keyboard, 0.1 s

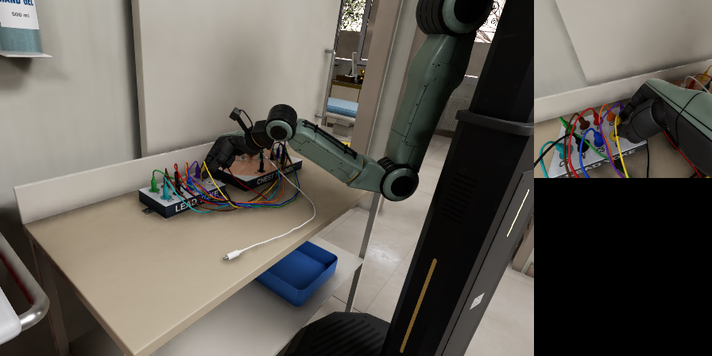R -138 348 821, -60 77 -20, -30 2 95, 0, tips 18 42 149, 21 69 151, 8 53 77, -14 51 69. Base. Camera 424, 4 40 92, 100 -9 0

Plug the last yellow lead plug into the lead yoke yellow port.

> w1 l1 x1
